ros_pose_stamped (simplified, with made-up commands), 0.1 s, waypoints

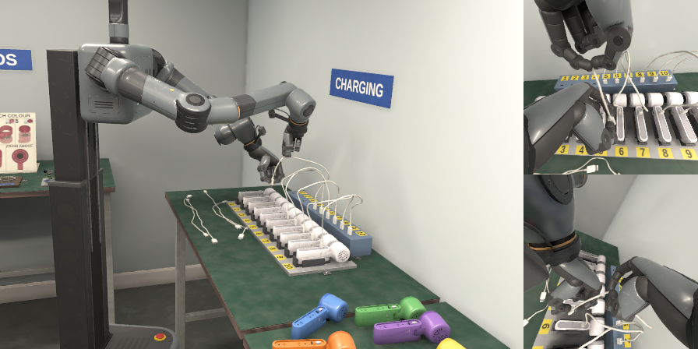R 620 -14 267, -9 -3 -100, -1 100 -3, 0, tips 18 46 107, 25 58 109, 6 45 64, -14 42 56. L 576 -45 180, 13 -45 -88, -70 -67 24, 0, tips 17 -34 107, 24 -52 108, 6 -44 73, -13 -40 65. Base. Camera 601 -1619 627, -4 97 -25, 100 5 5
right_pose: {position: {x: 0.6204, y: -0.0135, z: 0.2670}, orientation: {x: 0.002, y: -0.999, z: 0.014, w: 0.045}}
right_gripper: {position: 0.0000}
right_thumb: {thumb_x: 0.0177, thumb_y: 0.0461, thumb_z: 0.1066}
right_index: {index_x: 0.0249, index_y: 0.0577, index_z: 0.1086}
right_middle: {middle_x: 0.0056, middle_y: 0.0449, middle_z: 0.0636}
right_ring: {ring_x: -0.0135, ring_y: 0.0424, ring_z: 0.0565}
left_pose: {position: {x: 0.5761, y: -0.0451, z: 0.1803}, orientation: {x: 0.902, y: -0.356, z: 0.149, w: 0.192}}
left_gripper: {position: 0.0000}
left_thumb: {thumb_x: 0.0167, thumb_y: -0.0344, thumb_z: 0.1068}
left_index: {index_x: 0.0244, index_y: -0.0519, index_z: 0.1082}
left_middle: {middle_x: 0.0056, middle_y: -0.0441, middle_z: 0.0726}
left_ring: {ring_x: -0.0132, ring_y: -0.0404, ring_z: 0.0646}
base: {forward: 0.0000, left: 0.0000, turn_left: 0.000}

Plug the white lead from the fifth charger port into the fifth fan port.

right_pose: {position: {x: 0.6201, y: -0.0133, z: 0.2672}, orientation: {x: 0.004, y: -0.999, z: 0.014, w: 0.045}}
right_gripper: {position: 0.0018}
right_thumb: {thumb_x: 0.0171, thumb_y: 0.0317, thumb_z: 0.1075}
right_index: {index_x: 0.0254, index_y: 0.0615, index_z: 0.1085}
right_middle: {middle_x: 0.0056, middle_y: 0.0439, middle_z: 0.0738}
right_ring: {ring_x: -0.0135, ring_y: 0.0403, ring_z: 0.0637}
left_pose: {position: {x: 0.5761, y: -0.0452, z: 0.1804}, orientation: {x: 0.901, y: -0.358, z: 0.149, w: 0.193}}
left_gripper: {position: 0.0007}
left_thumb: {thumb_x: 0.0198, thumb_y: -0.0483, thumb_z: 0.1008}
left_index: {index_x: 0.0234, index_y: -0.0407, index_z: 0.1006}
left_middle: {middle_x: 0.0056, middle_y: -0.0441, middle_z: 0.0697}
left_ring: {ring_x: -0.0132, ring_y: -0.0404, ring_z: 0.0617}
base: {forward: 0.0000, left: 0.0000, turn_left: -0.001}
